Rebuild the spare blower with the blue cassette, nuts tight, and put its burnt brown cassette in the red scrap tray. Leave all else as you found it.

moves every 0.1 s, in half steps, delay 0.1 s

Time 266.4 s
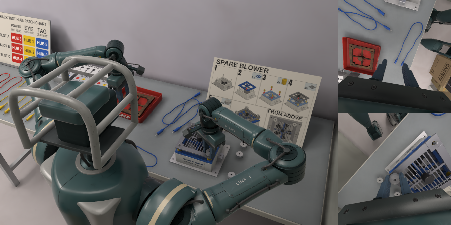C541 R522717437501600500464500593024e562655374 L443688487500600500456500410042e369645482

R502500499498606501500
R503500498498606501500
R503500498500608503500
R503500498498610501500e499486496
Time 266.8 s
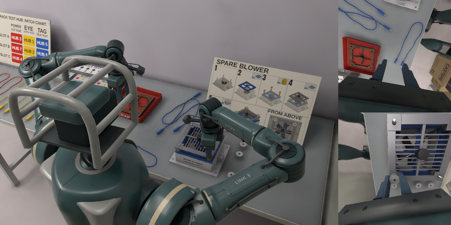C541 R522717437500600500543500590024e561653374 L443688488500600500456500410042e369645482

R502500496498608501500
R502500496498608501500
R502500496498608501500
R502500496498606501500
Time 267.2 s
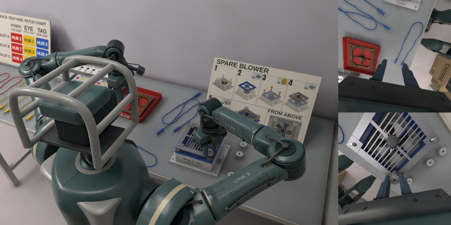C541 R522717437500600501595499530024e561651374 L443688488500600500456500410042e369645482

R502502496497608502500
R502502496498608504500e498486497
R499502496500602503500
R499502496498582501500
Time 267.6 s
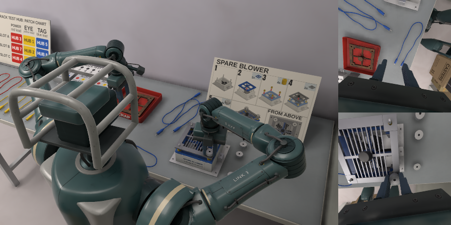C541 R522717437500600501588500453024e560648374 L443688488500600500456500410042e369645482

R499502496498558501500
R499502496498546501500
R499502496500544503500
R499502496500534503500
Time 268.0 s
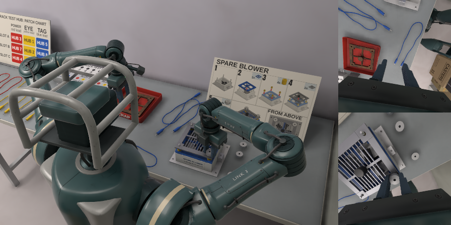C541 R522717437501600501567500426024e560647374 L443688487500600500456500410042e369645482

R500500500500496500500
hold
hold
hold
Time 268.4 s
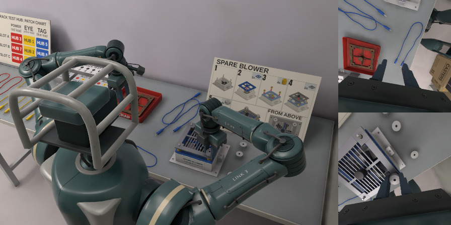C541 R522717437501600501564500423024e560647374 L443688487500600500456500410042e369645482

hold
R500500500500498500518
R499496498498496501500
R499478498500494503500
R503456500501488502500
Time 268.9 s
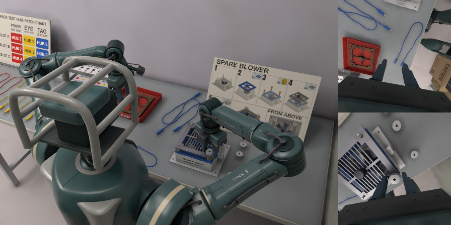C541 R522715437500600500566500425042e560647374 L443688487500600500456500410042e369645482

R515448507502458499500
R531454515502428499500
R552478524500414500500
R569500531499410498500e504516502
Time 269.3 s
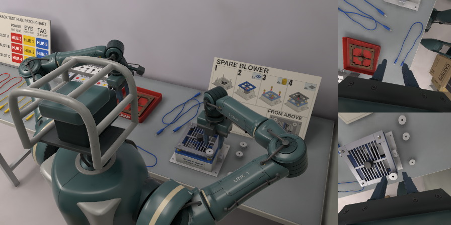C541 R529706440499600500593501463042e560646372 L443688487500600500456500410042e369645482

R578512537500410497500
R576518537502410499500
R569528531502408499500
R559540527502408499500
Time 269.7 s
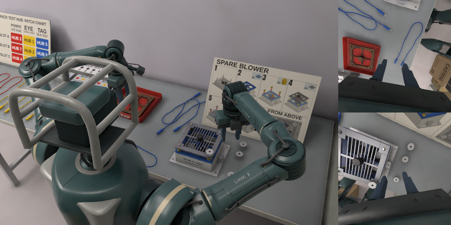C541 R545711447499600500595501530042e561652374 L443688487500600500456500410042e369645482

R544552520502410499500
R533560515502412499500
R520558510502424499500e500528510
R509552506502440499500e499518506
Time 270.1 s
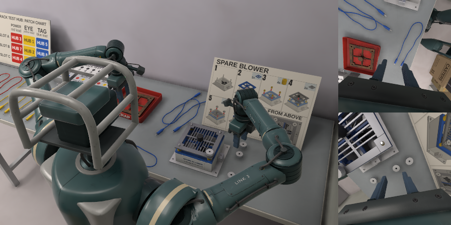C541 R553723451499600499558501582042e561660377 L444688487500600500456500410042e369645482

R504540502502464499500e500514503
R500528500502484499500e501516502
R500514500
hold
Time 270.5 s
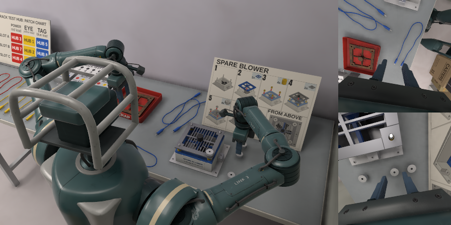C541 R553730451500600500542500591042e561663377 L444688487500600500456500410042e369645482

hold
hold
R500516500
R500532500
R498536501
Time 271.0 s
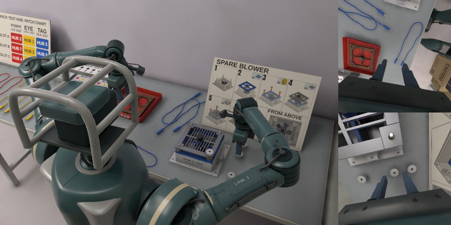C541 R553732451500600500543500590042e561665378 L443688487500600500456500410042e369645482

R498532501
R500526500
R500522500
R500514500
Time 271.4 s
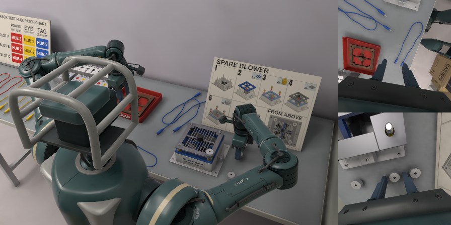C541 R553739451500600500543500590042e561668378 L443688487500600500456500410042e369645482

hold
hold
R500500500500500500474
hold
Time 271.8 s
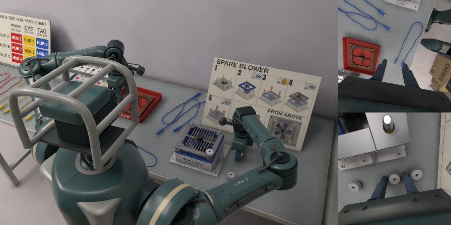C541 R553740451500600500543500590041e561668379 L443688487500600500456500410042e369645482

hold
hold
hold
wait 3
R500474500500488500500
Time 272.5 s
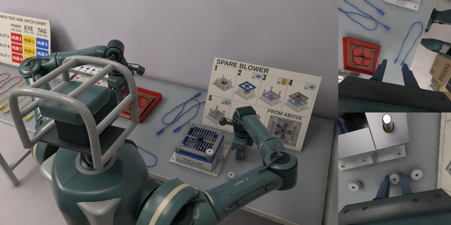C541 R553740451500600500543500590026e561668379 L443688487500600500456500410042e369645482

R500444500500476500500
R497420500499458498500
R494410502499440498500
R484406509500428500500
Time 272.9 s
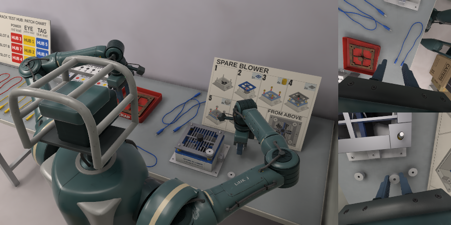C541 R553726451500600500519500598026e561661378 L443688487500600500456500410042e369645482

R470410517500420500500
R454422525499416498500
R441438535499414498500e470468541
R427456543500418500500e463474551
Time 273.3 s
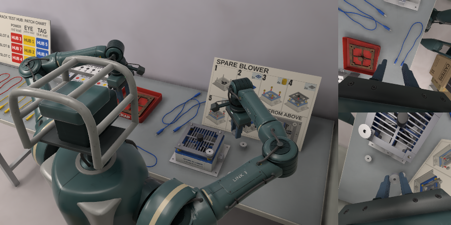C541 R545708456500600500458500591026e556653384 L443688487500600500456500410042e369645482

R419472546500424500500
R416484548502428499500
R416492551502432499500
R414496552500436500500
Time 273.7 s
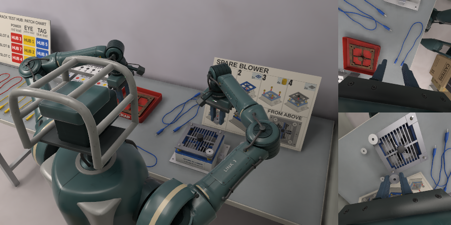C541 R527702466500600500415500553026e546652396 L443688487500600500456500410042e369645482

R417496550500438500500
R430504540502442499500
R446512531503450500500
R470516517501470502500
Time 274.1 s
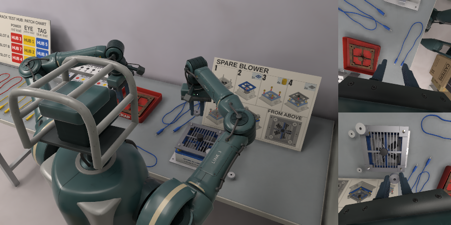C541 R511702476501600500401501510026e534653407 L443688487500600500456500410042e369645482

R491518504500490500500
R500512500
hold
hold
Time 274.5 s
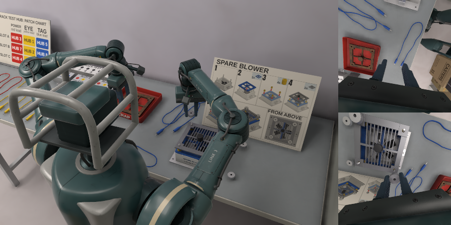C541 R508705478500600500400500501026e534654408 L443688487500600500456500410042e369645482

R501502502
R501506502
R500510500
R500510500
R502510499
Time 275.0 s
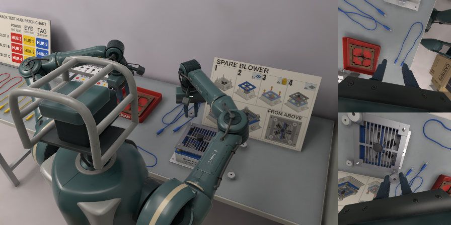C541 R508707478500600500400500501026e534655408 L443688487500600500456500410042e369645482

R502512499
R500512500
R501510502
R501510502
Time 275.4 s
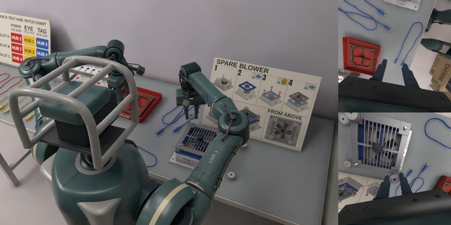C541 R508709478500600500400500502026e534657408 L443688487500600500456500410042e369645482

R500512500
R500512500
R500510500
R500510500
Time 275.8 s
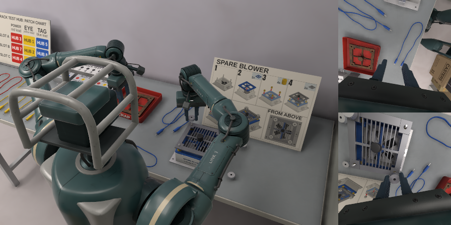C541 R508712478500600500400500501026e534658408 L443688487500600500456500410042e369645482

R500512500
R500512500
R500510500
R500510500
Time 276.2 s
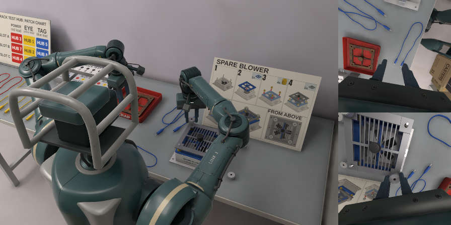C541 R508714478500600500400500501026e534659408 L443688487500600500456500410042e369645482

R500510500
R500512500
R500510500
R500506500
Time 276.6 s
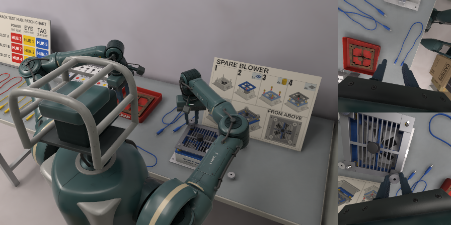C541 R508716478500600500400500501026e534660408 L443688487500600500456500410042e369645482

hold
hold
R501504502500544500500
R501504502500590500500
R501504502498606501500
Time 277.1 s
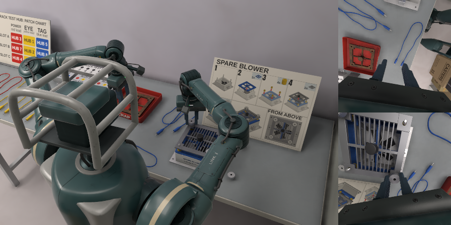C541 R508716478501600500403501524026e534660408 L443688487500600500456500410042e369645482

R501504502500608503500
R501504502501608502500
R501506502500608500500e499490498
R501506502498608501500
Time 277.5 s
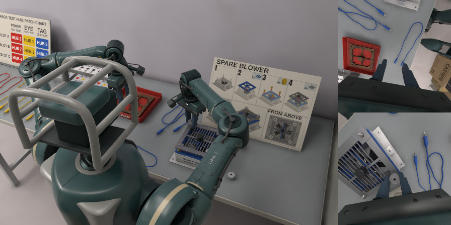C541 R508716478500600500451500587026e534658408 L443688487500600500456500410042e369645482

R501506502500608503500
R501506502500610500500
R501504502500608500500
R501506502500608500500
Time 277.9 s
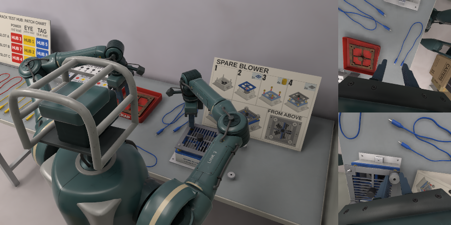C541 R508716478500600500530500595026e534657408 L443688487500600500456500410042e369645482

R501506502498610501500
R501506502498608501500
R501506502500608500500
R501504502500608500500
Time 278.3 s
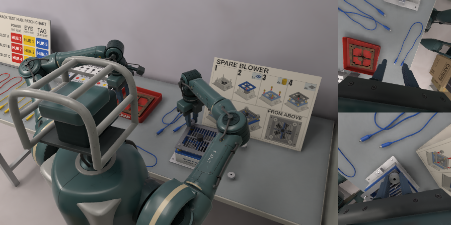C541 R508717478500600500590500543025e534656408 L443688487500600500456500410042e369645482

R501504502498608501500
R501504502498608501500
R501504502498608501500
R501504502498608501500
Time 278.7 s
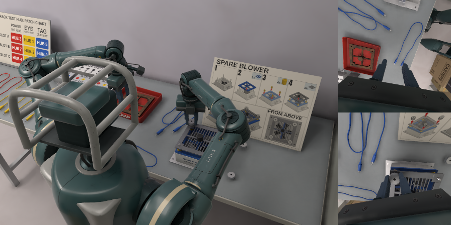C541 R508717478500600500593500464024e533654408 L443688487500600500456500410042e369645482

R501504502498608501500e494488502
R501504502500608503500
R501504502500610503500
R501504502498610501500
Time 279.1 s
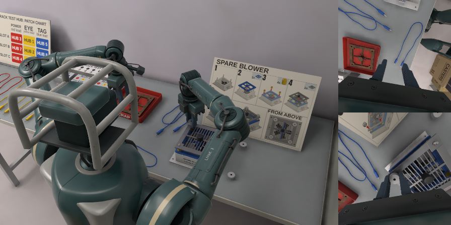C541 R508717478500600500538500407024e533651408 L443688487500600500456500410042e369645482

R501504502498608501500
R501504502498608501500
R503506500498602501511
R503506500500566500500
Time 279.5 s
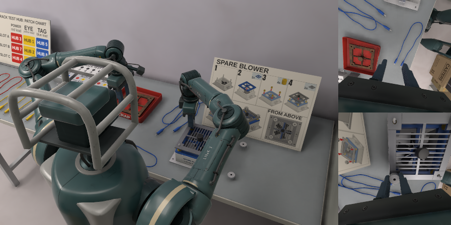C541 R508717478500600500459500409026e532649408 L443688487500600500456500410042e369645482

R500502500500520500500
R498498501500464500500
R498498501500420500500
R500500500500400500500
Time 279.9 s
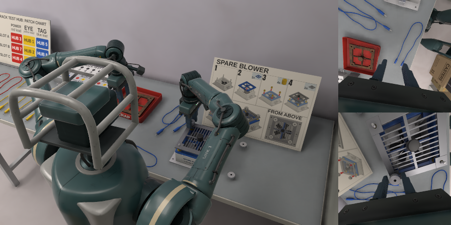C541 R508717478500600500460500408035e532650408 L443688487500600500456500410042e369645482

R500500500502398499500
R500500500502398499500
R500500500500398500500
R500500500500398500500
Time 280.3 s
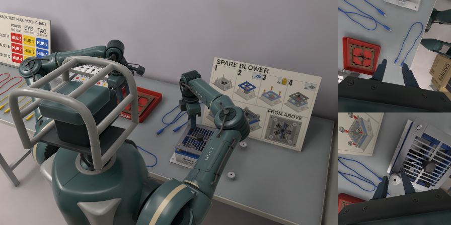C541 R508717478500600500536500407035e533653408 L443688487500600500456500410042e369645482

R500500500502396499500
R500500500502396499500e502502499
R500500500502398499500
R500500500502398499500
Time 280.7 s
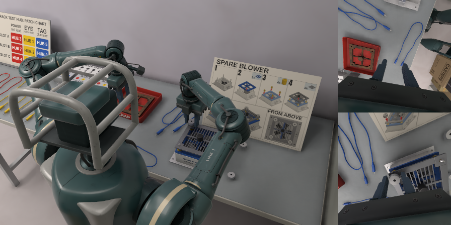C541 R508717478500600500587500451035e533654408 L443688487500600500456500410042e369645482

R500500500500398500500
R500500500500398500500
R500500500502398499500
R500500500502396499500
